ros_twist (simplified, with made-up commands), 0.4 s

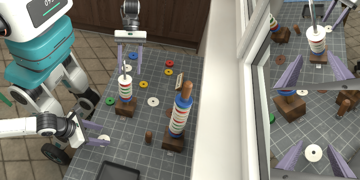R 456 -227 48, 42 49 -77, 77 -64 0, 68. L 459 25 187, 24 -60 -76, -93 -36 0, 68. Base. Camera 763 -587 870, -27 59 -76, 91 42 0

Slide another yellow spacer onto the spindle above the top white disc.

right_twist: {linear: {x: 0.000, y: 0.000, z: 0.000}, angular: {x: 0.00, y: 0.00, z: 0.00}}
right_gripper: {position: 0.068}
left_twist: {linear: {x: 0.031, y: 0.131, z: -0.172}, angular: {x: 0.00, y: 0.02, z: 0.42}}
left_gripper: {position: 0.068}
cmd_vel: {linear: {x: 0.000, y: 0.000}, angular: {z: 0.000}}
